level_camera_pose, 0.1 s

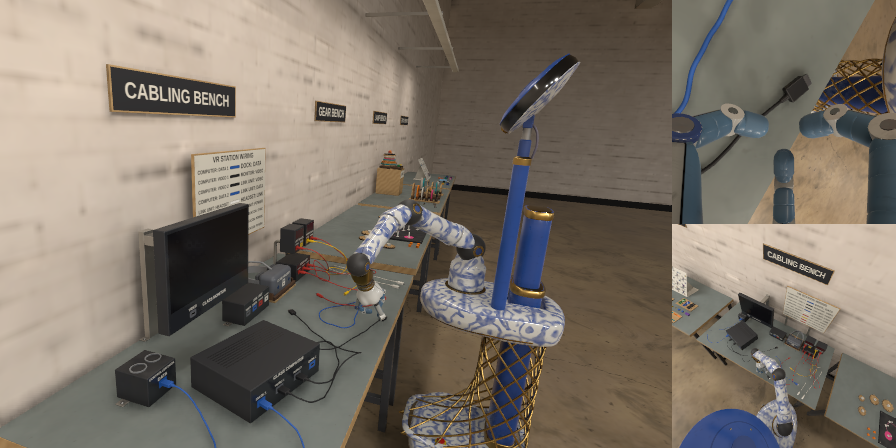R 182 650 1339, 34 84 42, 94 -28 -22, 29, tips 0 -23 133, 20 11 132, -20 11 133. Base. Camera 702, 1 24 97, 100 -6 0
R546663585534584542594472478029t500500500i500500500m500500500 B500500500

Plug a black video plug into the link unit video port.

R546663585534584542594473479029i499500500m500501500
